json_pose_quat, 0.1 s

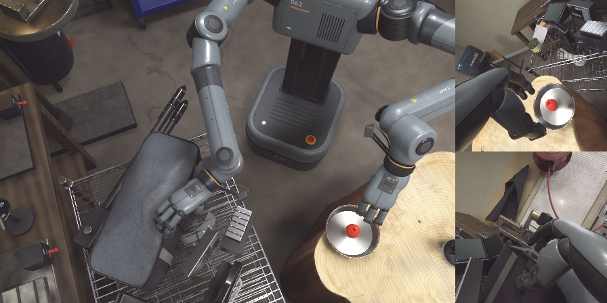R 846 -127 212, 64 -19 -75, 63 -43 65, 60, tips 17 9 124, 27 85 125, 6 85 125, -16 85 121. L 600 306 268, -7 14 -99, -99 12 8, 60, tips 17 -8 124, 27 -85 125, 6 -85 124, -16 -85 121. Camera 970 107 1219, -34 -18 -92, -40 92 -3
{"right": {"position": [0.846, -0.127, 0.212], "rotation": [0.258, 0.809, 0.467, 0.246], "gripper": 0.060, "thumb": [0.017, 0.009, 0.124], "index": [0.027, 0.085, 0.125], "middle": [0.006, 0.085, 0.125], "ring": [-0.016, 0.085, 0.121]}, "left": {"position": [0.600, 0.306, 0.268], "rotation": [0.022, -0.660, 0.747, 0.074], "gripper": 0.060, "thumb": [0.017, -0.008, 0.124], "index": [0.027, -0.085, 0.125], "middle": [0.006, -0.085, 0.124], "ring": [-0.016, -0.085, 0.121]}}

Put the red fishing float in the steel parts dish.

{"right": {"position": [0.842, -0.125, 0.215], "gripper": 0.061, "thumb": [0.017, 0.007, 0.124], "index": [0.027, 0.086, 0.125]}, "left": {"position": [0.600, 0.305, 0.268], "ring": [-0.016, -0.086, 0.121]}}
